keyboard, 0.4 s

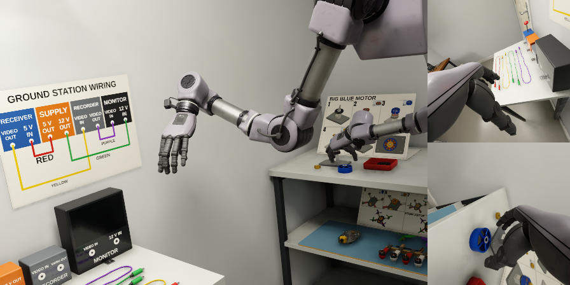R 480 459 1653, 31 81 50, -85 0 53, 75, tips 15 2 124, 25 92 125, 5 92 125, -11 40 66, -27 38 60. L -141 262 1106, -9 100 4, 39 0 92, 96, tips 15 12 123, 26 -105 124, 5 -106 125, -16 -106 122, -40 -102 103. Base. Camera 516, -2 19 98, 99 12 0

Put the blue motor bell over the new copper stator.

R> f31 x16 thumb 0 7 0 index -1 -7 0 middle 0 -7 0
